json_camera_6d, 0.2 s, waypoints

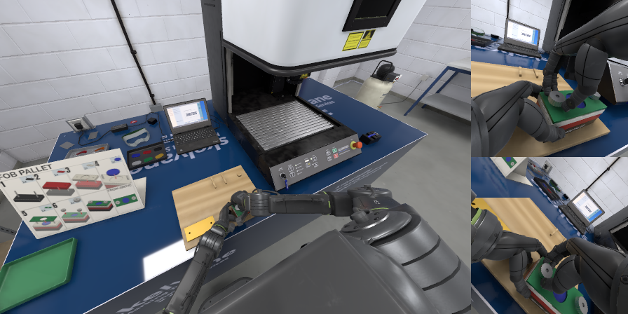R 11 216 674, 0 68 73, -59 -59 55, 20, tips 8 22 104, 20 56 105, 5 55 105, -9 35 48, -18 35 43. L 14 243 705, 75 10 65, 44 66 -61, 52, tips 12 -8 105, 20 -73 105, 5 -72 105, -9 -36 48, -18 -35 43. Base. Head -26 47. Camera 723, 0 -68 -73
{"right": {"position": [0.011, 0.216, 0.674], "rotation": [-0.810, 0.427, -0.402, -0.586, -0.594, 0.551], "gripper": 0.020, "thumb": [0.008, 0.022, 0.104], "index": [0.020, 0.056, 0.105], "middle": [0.005, 0.055, 0.105], "ring": [-0.009, 0.035, 0.048], "little": [-0.018, 0.035, 0.043]}, "left": {"position": [0.014, 0.243, 0.705], "rotation": [0.488, -0.748, -0.450, 0.440, 0.656, -0.613], "gripper": 0.052, "thumb": [0.012, -0.008, 0.105], "index": [0.020, -0.073, 0.105], "middle": [0.005, -0.072, 0.105], "ring": [-0.009, -0.036, 0.048], "little": [-0.018, -0.035, 0.043]}, "base": [0.000, 0.000, 0.000], "head": [-0.454, 0.821]}

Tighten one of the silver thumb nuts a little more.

{"right": {"position": [0.011, 0.217, 0.673], "rotation": [-0.690, 0.531, -0.491, -0.724, -0.501, 0.474], "gripper": 0.024, "thumb": [0.009, 0.020, 0.104], "index": [0.020, 0.059, 0.105], "middle": [0.005, 0.057, 0.105], "ring": [-0.009, 0.035, 0.047], "little": [-0.018, 0.035, 0.043]}, "left": {"position": [0.014, 0.243, 0.704], "rotation": [0.490, -0.746, -0.452, 0.437, 0.659, -0.612], "gripper": 0.036, "thumb": [0.016, -0.053, 0.089], "index": [0.018, -0.047, 0.101], "middle": [0.005, -0.047, 0.097], "ring": [-0.009, -0.036, 0.047], "little": [-0.018, -0.035, 0.043]}, "base": [0.000, 0.000, 0.000], "head": [-0.454, 0.821]}
